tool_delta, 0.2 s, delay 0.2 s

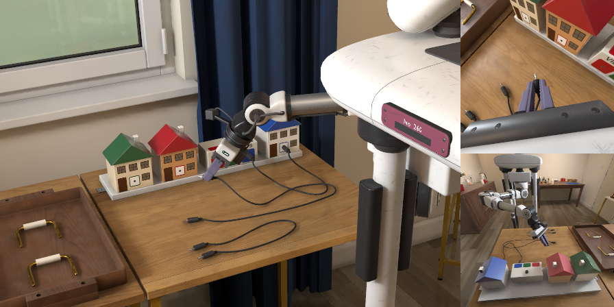R -86 798 1595, -56 82 14, 25 1 97, 11. Base. Camera 878, -2 42 91, 100 4 0

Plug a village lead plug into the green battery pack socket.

R475582478461499556489 B500500500
